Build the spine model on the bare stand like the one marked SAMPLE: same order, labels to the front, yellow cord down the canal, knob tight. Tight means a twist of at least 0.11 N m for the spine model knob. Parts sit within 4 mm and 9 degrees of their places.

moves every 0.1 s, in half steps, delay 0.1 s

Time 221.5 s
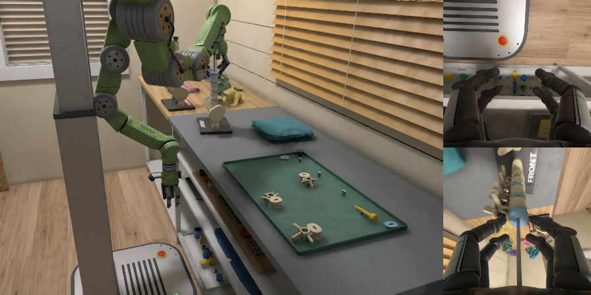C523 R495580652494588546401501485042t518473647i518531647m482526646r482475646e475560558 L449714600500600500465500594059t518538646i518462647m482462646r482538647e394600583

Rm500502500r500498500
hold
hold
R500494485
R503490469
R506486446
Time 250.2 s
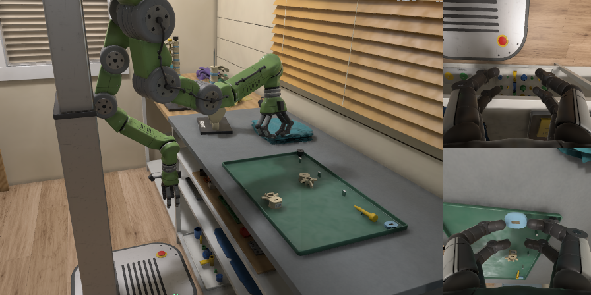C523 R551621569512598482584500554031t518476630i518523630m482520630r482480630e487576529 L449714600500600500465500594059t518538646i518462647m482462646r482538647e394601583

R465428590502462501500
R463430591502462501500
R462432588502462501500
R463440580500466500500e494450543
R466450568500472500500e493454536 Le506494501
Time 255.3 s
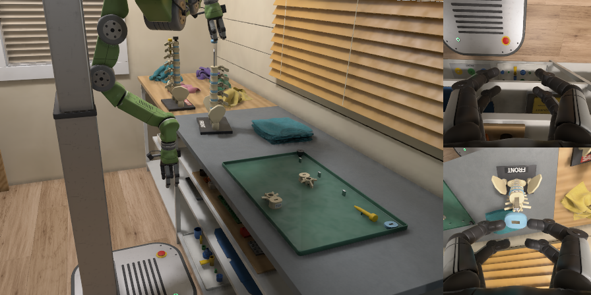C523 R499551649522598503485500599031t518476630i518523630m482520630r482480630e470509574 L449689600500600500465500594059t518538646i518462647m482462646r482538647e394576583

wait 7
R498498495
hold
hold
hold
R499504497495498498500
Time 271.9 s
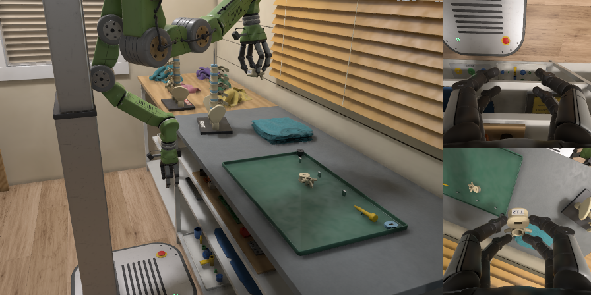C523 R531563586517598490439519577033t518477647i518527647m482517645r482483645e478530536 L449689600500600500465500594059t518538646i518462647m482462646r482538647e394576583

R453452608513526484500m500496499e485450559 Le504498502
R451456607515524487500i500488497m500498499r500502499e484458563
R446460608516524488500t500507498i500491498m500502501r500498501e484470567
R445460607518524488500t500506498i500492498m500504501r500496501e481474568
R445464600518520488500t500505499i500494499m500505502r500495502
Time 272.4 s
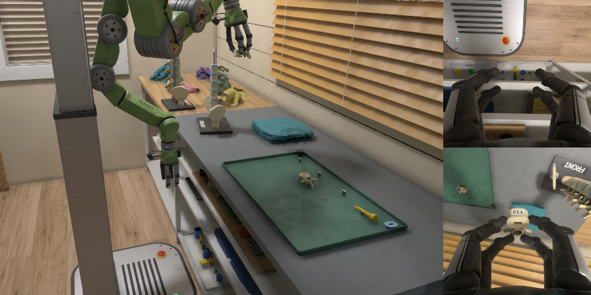C523 R517550619529596495465515592033t518477647i518526647m482515645r482485645e474518554 L449689600500600500465500594059t518538646i518462647m482462647r482538647e394576583

R447468592517518490500t500504499m500504501r500495501
R450476579516516494500i500495499m500504501
R455480568513512495500
R463484554511508496500m500501500
R469486545511508496500t500506498i500490497m500497499r500503499
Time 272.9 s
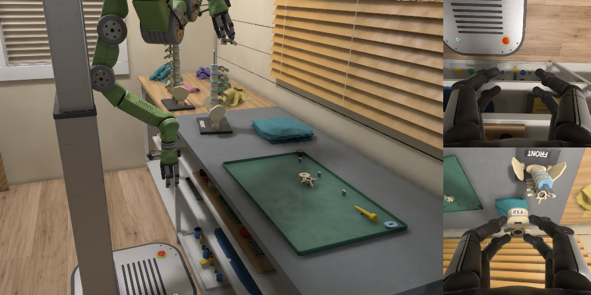C523 R504544640535594501479506598034t518477647i518527648m482520646r482480646e468513568 L449689600500600500465500594059t518538646i518462647m482462647r482538647e394576583

R472492538510506498500t500508498i500488497m500495499r500505499
R477494533508504497500t500508497i500487496m500494498r500506498
R481500524507504499500i500488497
R487504516t500507498i500490498m500499500r500501500
R492508508503500499500t500506498i500491498m500502501r500498501
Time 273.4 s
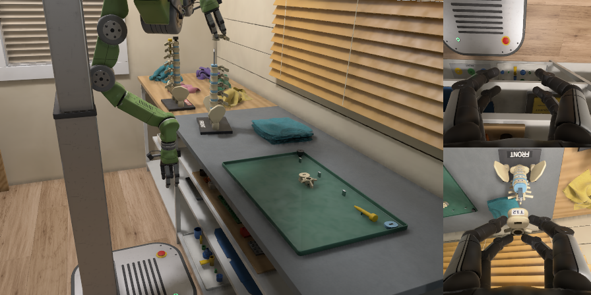C523 R499543648536593504485501599033t518477647i518526647m482514644r482486644e465511574 L449689600500600500465500594059t518538646i518462647m482462646r482538647e394576583

R497510501t500507498i500490498m500502501r500498501
R499510497t500506498
R500506496502500501500i500491498m500501500r500499500
Rr500499500
hold
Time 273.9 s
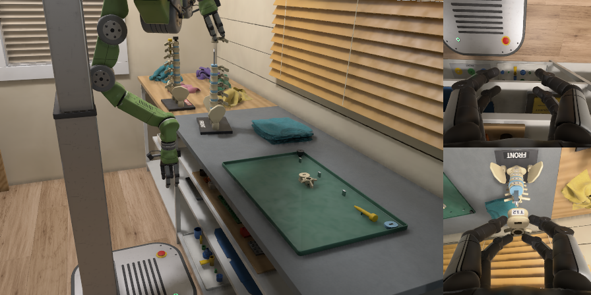C523 R498545649537593505485500599033t518477647i518527647m482516645r482484645e465513573 L449689600500600500465500594059t518538646i518462647m482462647r482538647e394576583

Rt500507498i500489497m500499500r500501500
Rt500508498i500487497m500497499r500503499
Rt500509498m500496499r500504499
Rm500497499
Rt500508498i500489497m500501500r500499500
Rt500506498i500491498m500503501r500497501
Rt500505498i500492498m500505501r500495501
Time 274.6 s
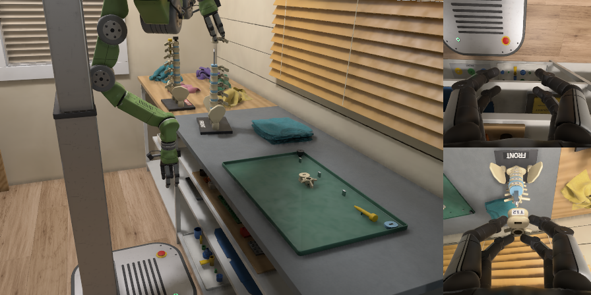C523 R498545649537593505484500599033t518478647i518526647m482514644r482486644e465513573 L449689600500600500465500594059t518538646i518462647m482462647r482538647e394576583

Rt500504498i500494498m500505501r500495501
Rt500504499m500504501r500496501
Rt500506498i501491497m500499500r500501500
R498498495t500510497i501485496m500493498r500507498
R499498493t500515495i501478493m500486495r500514495
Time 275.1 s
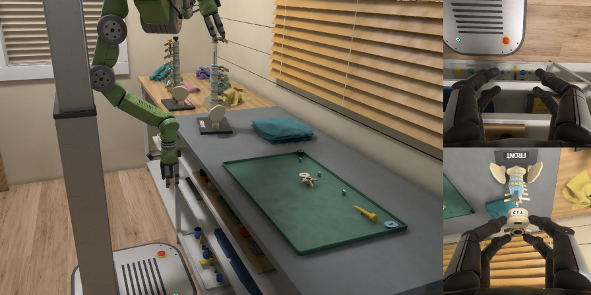C523 R498545649537593505484500599033t518477647i518526647m482516645r482483645e465513573 L449689600500600500465500594059t518538646i518462647m482462646r482538647e394576583

Rt500516495i501477493m500486495r500514495
Rt500514495i501480494m500493497r500507497
Rt500511497i501484496m500502501r500498501
Rt500508498i501488497m500506503r500493503
R497504497499500497500t500506498i501491498m500509503r500491503
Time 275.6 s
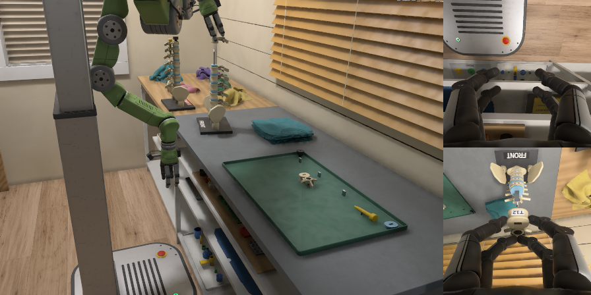C523 R498545649537593505484500599032t518478647i518526647m482508642r482492642e465513573 L449689600500600500465500594059t518538646i518462647m482462646r482538647e394576583

R496514494500500491500t500505499i501493499m500509503r500491503
R496522494500500489500t500505499i501494499m500507502r500493502
R496528494500500491500t500504499i501494499
R497526497t500505498i501493498r500499500
R499516497501498498500
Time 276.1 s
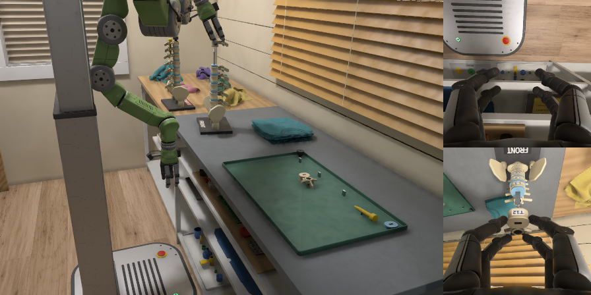C523 R498551648543590505485502599034t518477647i518527647m482518646r482482646e462519572 L449689600500600500465500594059t518538646i518462647m482462646r482538647e394576583

R499506497t500506498i501491497m500499499r500502499
R500502496t500509497i501487496m500495498r500505498
Rt500512496i501482494m500490496r500510496
Rt500514495i501479494m500488496r500511496
Ri501480494m500492497
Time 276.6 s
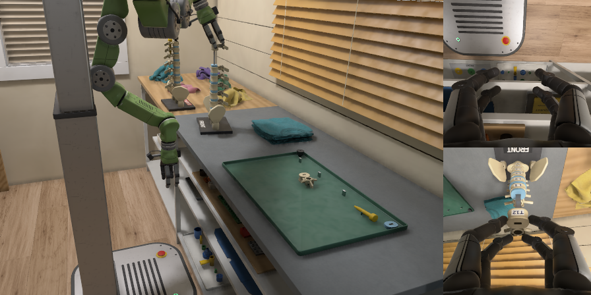C523 R498552648543590506484502599032t518478647i518526647m482510642r482490642e462520572 L449689600500600500465500594059t518538646i518462647m482462647r482538647e394576583

Rt500513496i501482495m500497500r500502500
Rt500511497i501485496m500503502r500497502
Rt500508498i501488498m500506503r500494503
Rt500507498i501491498m500508502r500492503
R497502497t500505498i501493498m500508502r500492502
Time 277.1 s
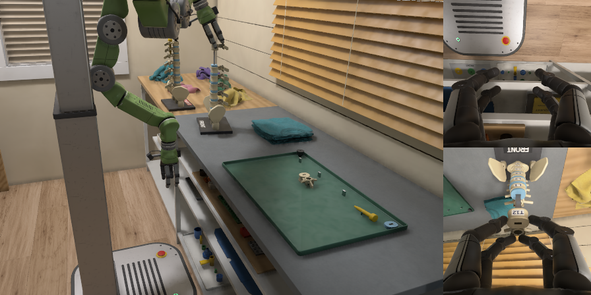C523 R498552648543590506484502599033t518478647i518526647m482513644r482486644e462520572 L449689600500600500465500594059t518538646i518462647m482462647r482538647e394576583

R497506497t500504499i501494499m500507502r500493502
R499520497
R498540499t500507498i501489497m500498499r500502499
R499556497t500511497i501483495m500492497r500508497
R499558497i501483495
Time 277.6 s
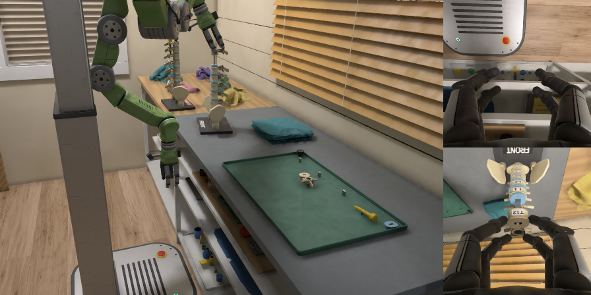C523 R498560648543590505484502599033t518477647i518526647m482515644r482484644e462525571 L449689600500600500465500594059t518538646i518462647m482462647r482538647e394576583

R499548497i501485496
R499528497t500509497i501487496m500500501r500500501
R497512497t500507498i501490498m500504502r500496502
R499502497t500506498i501492498m500506502r500494502
Rt500505499i501493499m500506502r500494502
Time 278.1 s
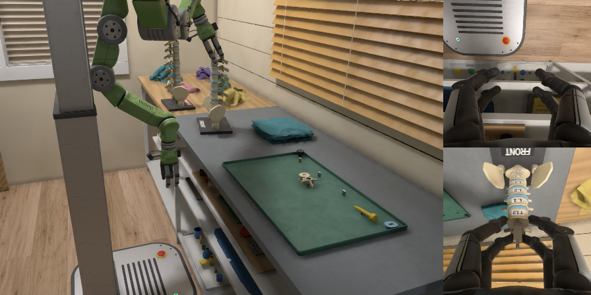C523 R498568648543590506484502599033t518477647i518526647m482514645r482486645e462529570 L449689600500600500465500594059t518538646i518462647m482462647r482538647e394576583

Rt500505499i501494499m500505501r500495501
Ri501493499
Rt500506498i501492498m500501500r500499500
Rt500502500i501496500m500503501r500497501
Rt500489503i501510503m500517505r500483505
Rt500468504i500527503m500533505r500468505
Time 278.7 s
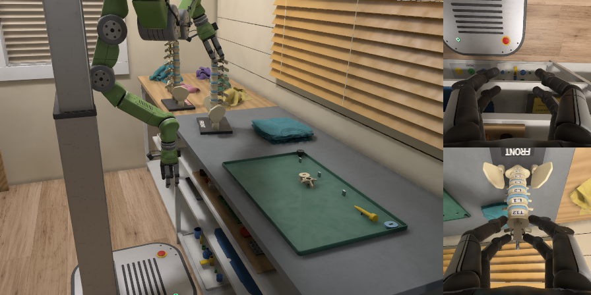C523 R498568648543590506484502599034t518477647i518527647m482519646r482480646e462529570 L449689600500600500465500594059t518538646i518462647m482462646r482538647e394576583

Rt500457501i500543500m500547501r500453501
Rt500464497i500535497m500537497r500463497
Rt500480496i500523496m500525496r500475496
Rt500490497i500511497m500513497r500488497
hold
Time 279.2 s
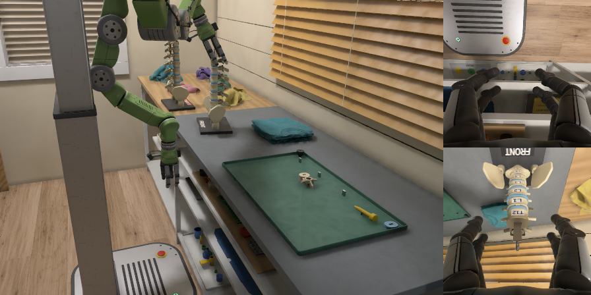C523 R498568648543590506484502599124t519430648i518570648m482569648r482430648e462529570 L449689600500600500465500594059t518538646i518462647m482462646r482538647e394576583

Rt500497499r500497499
Rt500497499
Rt500499500
hold
Rt500501500
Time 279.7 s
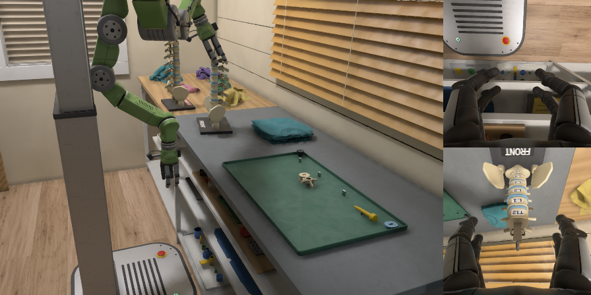C523 R498568648543590506484502599126t519426647i518574647m482574647r482426647e462529570 L449689600500600500465500594059t518538646i518462647m482462646r482538647e394576583

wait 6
R489492495t500503500i500497500m500497500r500503500
R477480492t500509500i500491500m500491500r500509500
R458464491t500512500i500488500m500488500r500512500
R442450488t500511500i500489499m500490499r500511499
R433438484500502500500t500508500i500490499m500490499r500511499e467464496 Le502500501
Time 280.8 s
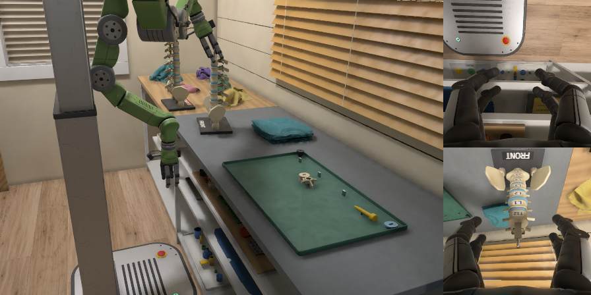C523 R490561647543590506483501599108t519438647i518562647m482562647r482438647e458527569 L449689600500600500465500594059t518538646i518462647m482462647r482538647e394576583

R435434478498504499500t500499500i500496500m500497500r500504500
R463440469498506499500t500498500i500495500m500495500r500505500
R503452458498508499500t500499500i500495500m500495500r500506500
R550464445497512497500t500504500m500496500r500505500
R585474435495516496500t500506500i500495500m500495500r500505500
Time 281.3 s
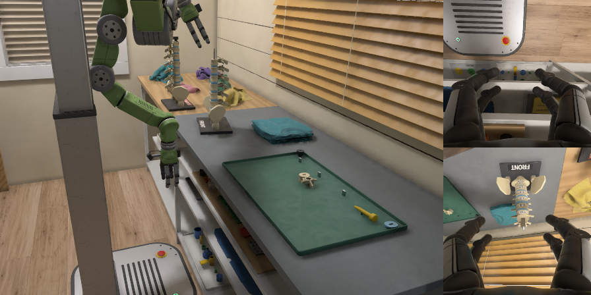C523 R484548640544590504488501599099t519439647i518554646m482555647r482447646e456521565 L449689600500600500465500594059t518538646i518462647m482462646r482538647e394576583

R604482427496520498500t500506500i500495500m500495500r500506500
R611486422496522498500t500505500i500495500e547486462 Le501500498
R610488417495522496500t500504500i500495500m500495500r500505500e544488458
R607488414495520496500t500504500i500495500m500495500r500505500e543494462
R605492410495522496500t500504500i500495500m500495500r500505500e542500459 Le502500501
